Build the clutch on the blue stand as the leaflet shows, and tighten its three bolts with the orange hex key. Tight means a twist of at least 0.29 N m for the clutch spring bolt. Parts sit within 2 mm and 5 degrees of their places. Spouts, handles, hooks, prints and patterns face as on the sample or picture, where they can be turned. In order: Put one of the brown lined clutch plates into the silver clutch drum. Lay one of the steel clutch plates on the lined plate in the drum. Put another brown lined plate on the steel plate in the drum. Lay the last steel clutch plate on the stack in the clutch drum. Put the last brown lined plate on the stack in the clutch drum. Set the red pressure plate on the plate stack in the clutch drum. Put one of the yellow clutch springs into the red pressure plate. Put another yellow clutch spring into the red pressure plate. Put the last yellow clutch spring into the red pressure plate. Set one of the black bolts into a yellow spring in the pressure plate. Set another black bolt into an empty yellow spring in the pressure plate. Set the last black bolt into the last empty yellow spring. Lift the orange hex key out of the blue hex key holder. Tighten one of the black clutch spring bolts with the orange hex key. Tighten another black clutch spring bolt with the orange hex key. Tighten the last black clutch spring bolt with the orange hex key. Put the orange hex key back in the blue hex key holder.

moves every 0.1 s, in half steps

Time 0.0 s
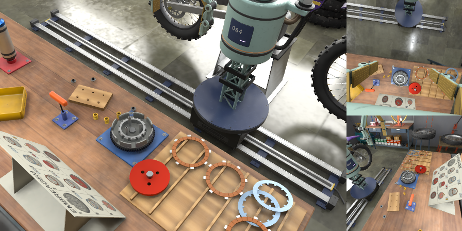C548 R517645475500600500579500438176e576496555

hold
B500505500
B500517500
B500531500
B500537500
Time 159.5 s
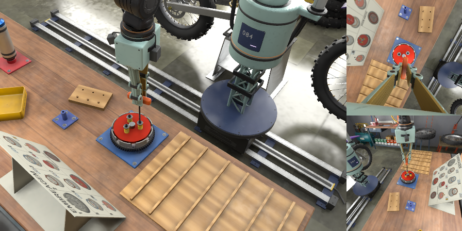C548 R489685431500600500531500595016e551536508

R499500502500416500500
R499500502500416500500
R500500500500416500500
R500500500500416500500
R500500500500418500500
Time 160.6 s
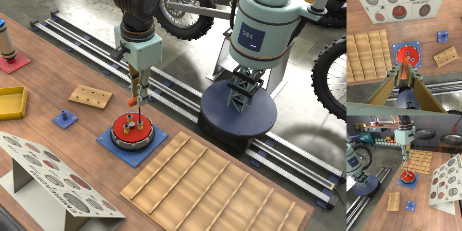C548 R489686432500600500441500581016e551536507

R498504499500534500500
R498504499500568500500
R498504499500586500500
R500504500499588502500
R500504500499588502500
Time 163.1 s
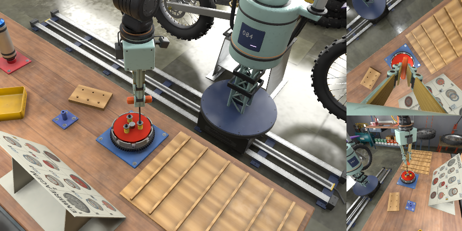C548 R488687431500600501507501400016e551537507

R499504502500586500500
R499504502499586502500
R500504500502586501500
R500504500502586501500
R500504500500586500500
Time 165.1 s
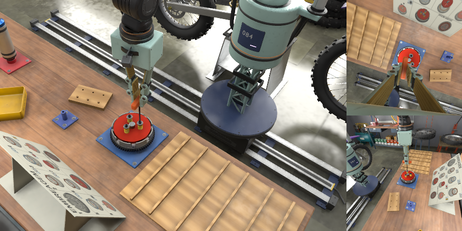C548 R488687432501600500410500543016e551537507

R500490500499448502500
R500496500499424502500
R500500500500416500500
R500500500501416498500
R498500499500416500500
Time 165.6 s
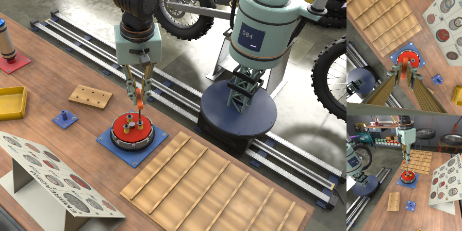C548 R488686432500600500403500476016e551536508

R498500499500416500500
R500500500500416500500
R500500500500416500500
R500500500500416500500
R500500500500416500500
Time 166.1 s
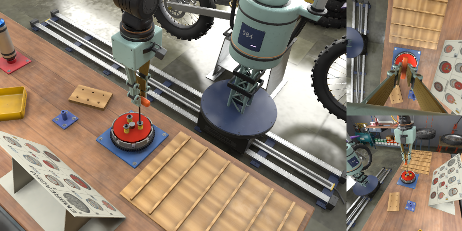C548 R488686432500600500446500416016e551536507

R498500499500416500500
R498500499500416500500
R500500500500416500500
R500500500500416500500
R500498500500416500500
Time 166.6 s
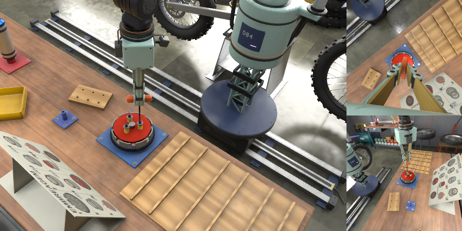C548 R488686431500600500519500402016e551536507

R500500500500416500500
R501500498500418500500
R501500498500416500500
R500500500500416500500
R500500500500416500500
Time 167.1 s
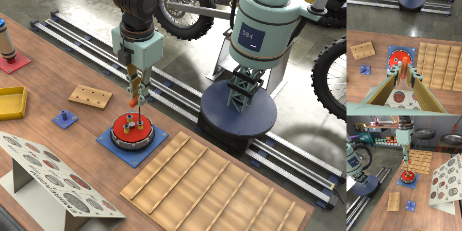C548 R488686431500600500581500441016e551536507

R500500500500416500500
R500500500500416500500
R500500500500416500500
R502500501500416500500
R502500501500416500500
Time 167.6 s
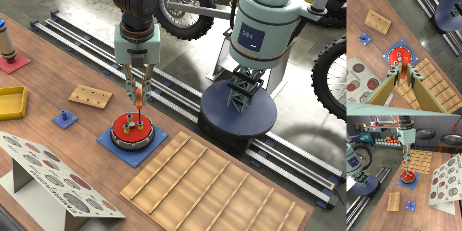C548 R489686431500600500599500513016e551536507

R500500500500416500500
R500500500500416500500
R500500500500416500500
R500500500500416500500
R500498500500416500500
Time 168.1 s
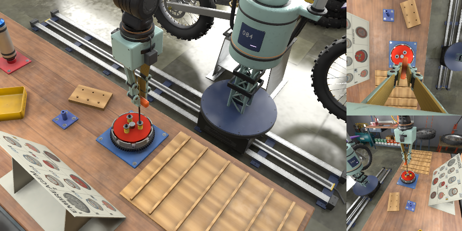C548 R488686431500600500563500578016e551536507

R500500500500416500500
R502500501500416500500
R500500500500416500500
R500498500500416500500
R500502500500430500500
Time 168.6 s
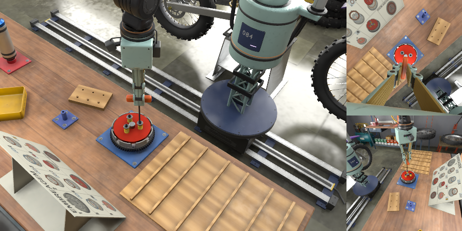C548 R489686431500600500493500600016e551536507

R500508500500462500500
R500510500
hold
hold
hold
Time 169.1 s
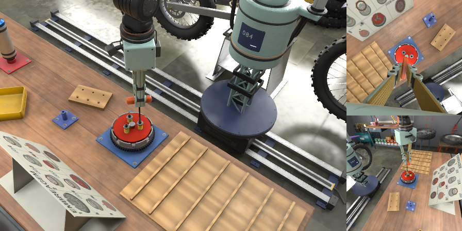C548 R489687432500600500483500599016e551537507

R500500500499532502500
R500500500500566500500
R498500499500584500500
R498500499500586500500
R500500500499584502500
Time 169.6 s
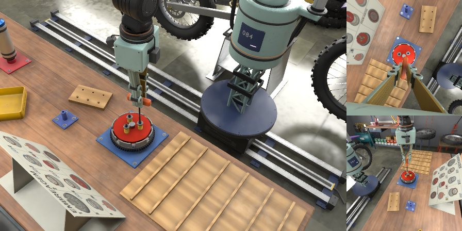C548 R489687431500600500542500591016e551537507

R500500500500584503500
R498500499502584501500
R498500499500584500500
R499502502499584502500
R499502502499584502500
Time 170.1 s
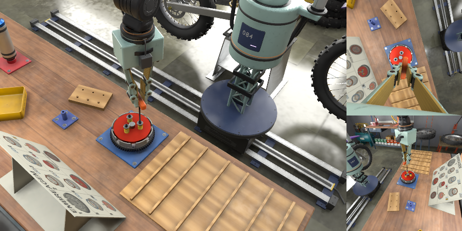C548 R489687431500600499593500537016e551537507

R498502499500584500500
R498502499502584501500
R500504500500584503500
R500504500499584502500
R497504500500584500500
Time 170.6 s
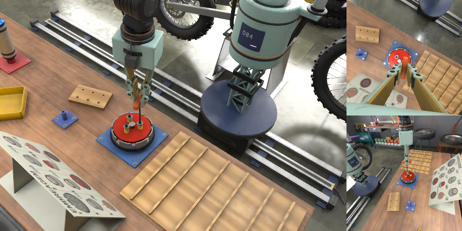C548 R489687431500600500593500463016e551537507

R497504500500584500500
R497504500500584500500
R499504502500584503500
R500504503499584502500
R500504500502584501500
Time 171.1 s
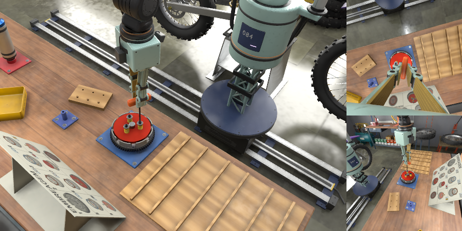C548 R488687432500600500542500409016e551537507

R500504500502584501500
R500504500502584501500
R499504502499584502500
R499504502499584502500
R500504500500584500500
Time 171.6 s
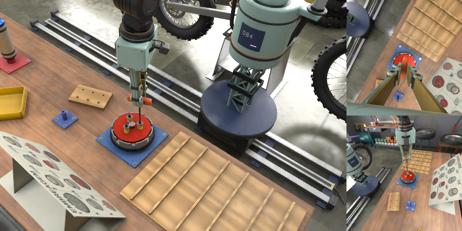C548 R488687432500600500468500405016e551537507

R500504500502584501500
R500504500502584501500
R500504500499584502500
R500504500500584500500
R500504500500584500500
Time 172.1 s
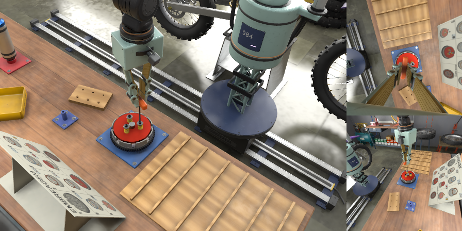C548 R488687432500600500412500453016e551537507

R500504500499584502500
R500504500499586502500
R500504500500584500500
R498504499500584500500
R500504500502580501500
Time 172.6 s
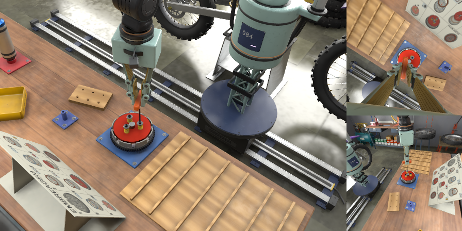C548 R489687432500600500404500527016e550537507

R500504500500554503500
hold
R500504500500504500500
hold
hold
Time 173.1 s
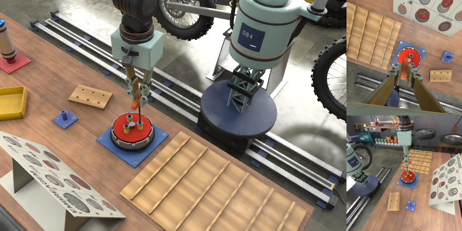C548 R489687432501600500410500544016e551537507

R500498500
R500492500500492503500
R500490500500464500500
R500492500500434500500
R498498499500420500500
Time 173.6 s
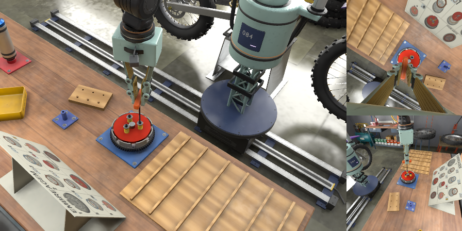C548 R489686432500600500401500513016e551536508

R498500499500416500500
R498500499500416500500
R500500500500416500500
R500500500500418500500
R500500500500416500500
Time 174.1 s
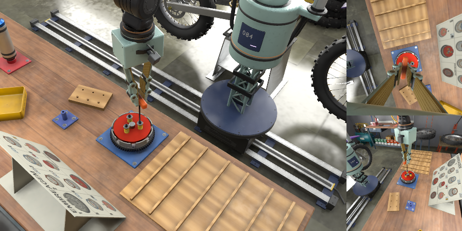C548 R488686432500600500418500442016e551536507

R498500499501416498500
R500500500501416498500
R500500500500416500500
R500502500500416500500
R500500500500416500500
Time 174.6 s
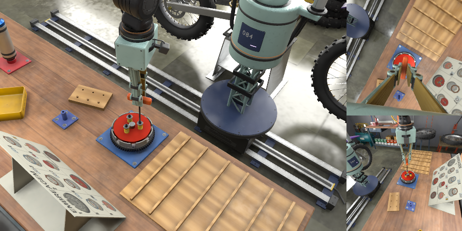C548 R488686431500600500481500402016e551536507

R500500500500416500500
R500500500500416500500
R500500500500416500500
R500500500500416500500
R500500500500416500500
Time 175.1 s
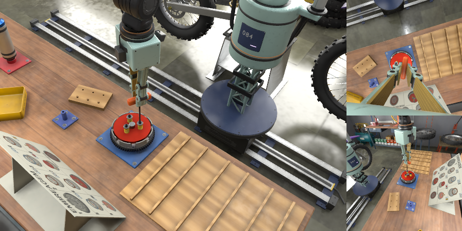C548 R488686432500600500553500415016e551536507

R501498498500416500500
R501500498500416500500
R500500500500416500500
R500500500500416500500
R500500500500416500500
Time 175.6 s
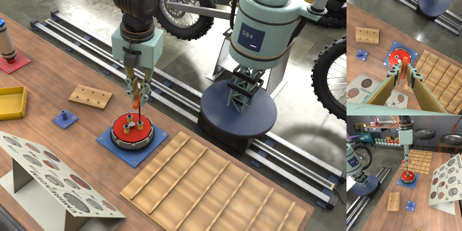C548 R488686431500600500597500475016e551536507

R500498500500416500500
R500500500500416500500
R500500500500416500500
R500500500500416500500
R500500500500416500500
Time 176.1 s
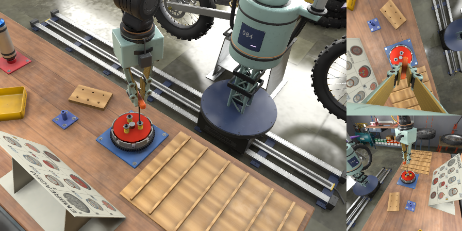C548 R488686431500600500587500549016e551536507

R502500501500416500500
R502500501500416500500
R500500500500416500500
R500498500500416500500
R500500500501416498500
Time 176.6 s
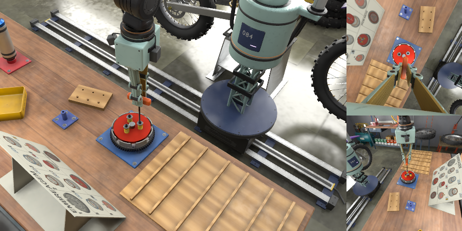C548 R489686431500600500530500595016e551536507

R500500500500416500500
R500502500500420500500
R502504501500446500500
R500508500
R500508500500496500500
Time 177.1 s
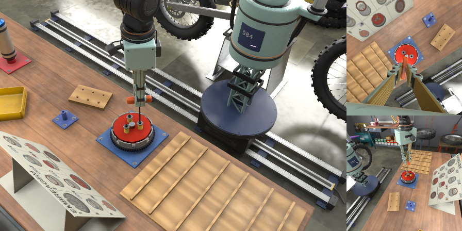C548 R489687431500600500483500599016e551536507

hold
hold
R500500500500534500500
R498500499500566500500
R498502499500582500500
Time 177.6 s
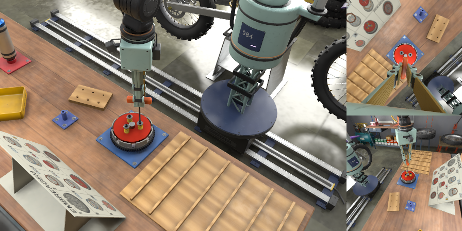C548 R489687431500600500513500599016e551537507

R500502500500584500500
R500502500500584500500
R500500500500584500500
R498502499500584500500
R500502500500584500500
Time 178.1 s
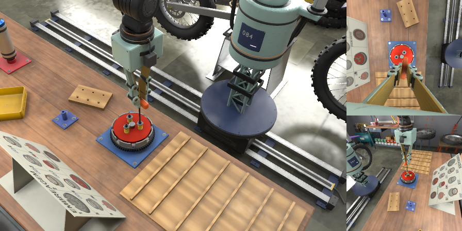C548 R489687431500600500578500563016e551537507

R500502500500584500500
R500502500500584500500
R498502499500584500500
R500502500500584500500
R499504502500584500500
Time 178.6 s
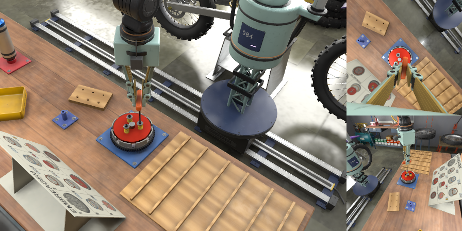C548 R488687431500600500600500493016e551537507

R499504502500584500500
R499504502500584500500
R500504500502584501500
R500504500502584501500
R500504500500584500500
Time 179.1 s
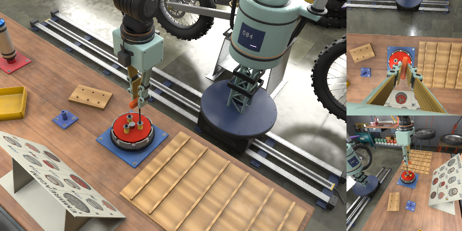C548 R488687431500600500567501426016e551537507

R499504502500584500500
R499504502500584500500
R499504502500584500500
R499504502500586500500
R500504500500584500500
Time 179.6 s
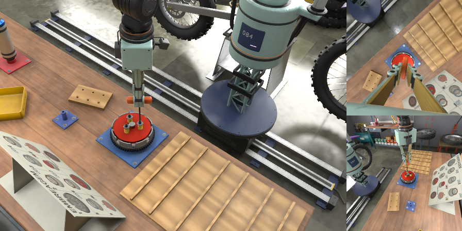C548 R488687432500600500497500400016e550537507

R500504500502584501500
R500504500502584501500
R502504501499584502500
R499504502500584500500
R500504500500584500500
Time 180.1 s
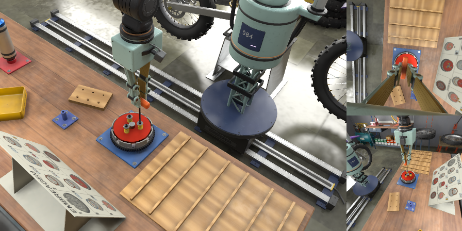C548 R488687432501600500430500429016e551537507

R500504500500584500500
R502504501500584503500
R500504500500584500500
R500504500500584500500
R500504500500584500500
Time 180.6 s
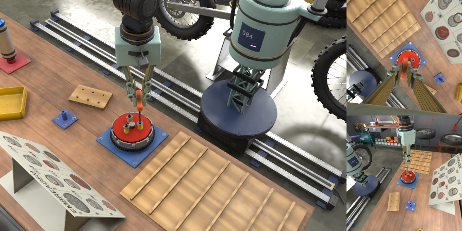C548 R489688432500600500400500497016e551537507

R500504500500584500500
R500504500500580500500
R500504500500554500500
R500504500500524500500
hold
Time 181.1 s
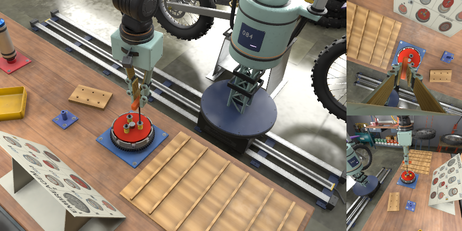C548 R488688432501600500410500543016e550537507

hold
R500498500
R500492500500492500500
R500490500500464500500
R500494500499434502500
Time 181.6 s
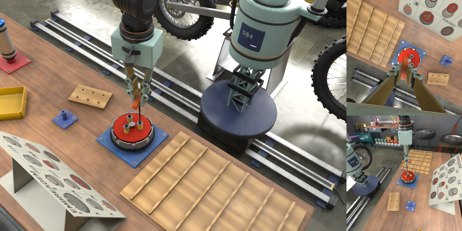C548 R489686432500600500404500528016e551536507

R500500500499418502500
R500500500500418500500
R500498500500418500500
R498500499500416500500
R498500499500416500500
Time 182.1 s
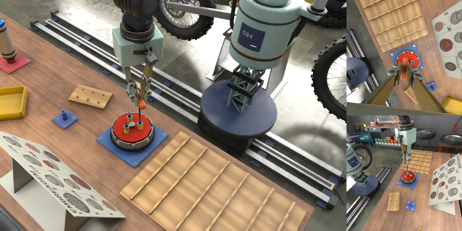C548 R488686432500600500411500455016e551536507

R500500500500416500500
R500500500500416500500
R500500500500416500500
R498500499500416500500
R500500500500416500500
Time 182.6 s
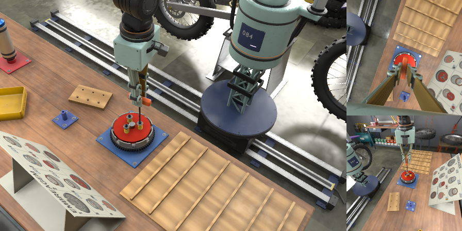C548 R488686432500600500467500406016e551536507

R500500500500416500500
R500500500500416500500
R500500500500416500500
R500500500500416500500
R500500500500416500500
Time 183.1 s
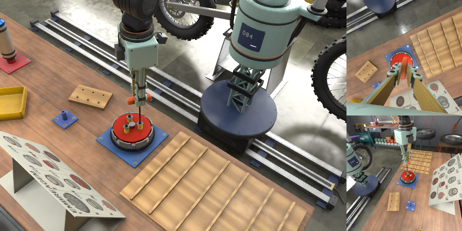C548 R488686432500600500541500409016e551536507

R501500498500416500500
R501500498500416500500
R500500500500416500500
R500500500500416500500
R500500500500416500500
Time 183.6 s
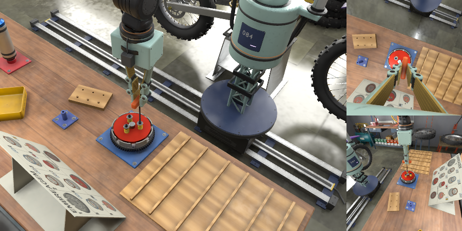C548 R488686431500600500592500462016e551536507

R500500500500416500500
R500500500500416500500
R500500500500416500500
R500500500500416500500
R502498501500416500500
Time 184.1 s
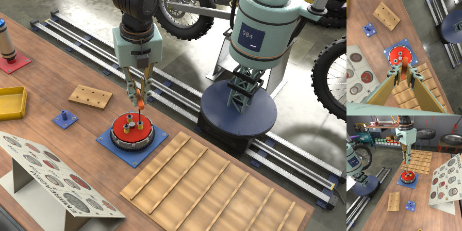C548 R488686431500600500593500536016e551537507

R502500501500416500500
R500500500500416500500
R500500500500416500500
R500500500500416500500
R500500500500416500500
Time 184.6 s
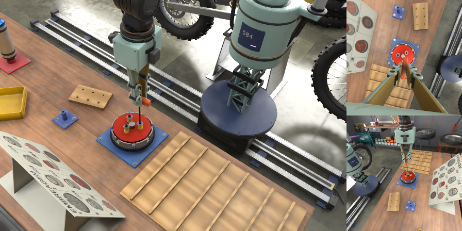C548 R489686432500600500543500590016e551536507

R500500500500416500500
R500500500500416500500
R500500500500420500500
R500504500500446500500
R500508500
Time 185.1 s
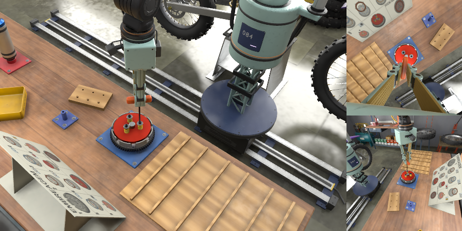C548 R489687431500600500483500599016e551536507

R500508500
R499506502500500500500
hold
hold
R500502500500534500500
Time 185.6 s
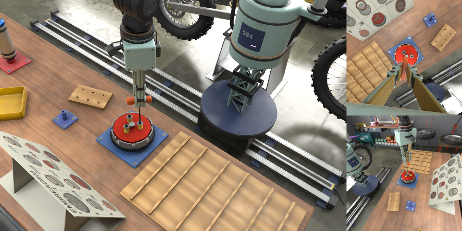C548 R489688432500600500484500599016e551537507

R500502500502568501500
R500502500502586501500
R500502500500584500500
R500502500500584500500
R500502500500584500500
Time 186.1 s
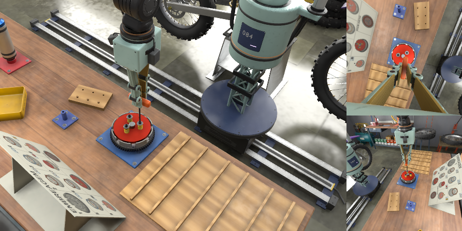C548 R489688432500600500555500583016e551537507

R498502499502586501500
R498502499502584501500
R497502500500584500500
R499502502500584500500
R499504502500584500500
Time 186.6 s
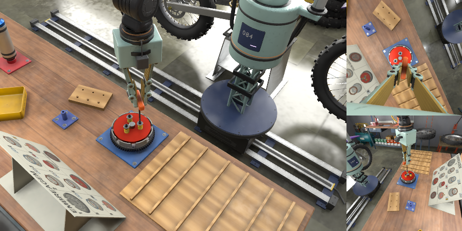C548 R488688431500600499598500522016e550537507

R500504500502584501500
R500504500502584501500
R500504500502584501500
R499504502500584500500
R499504502500584500500
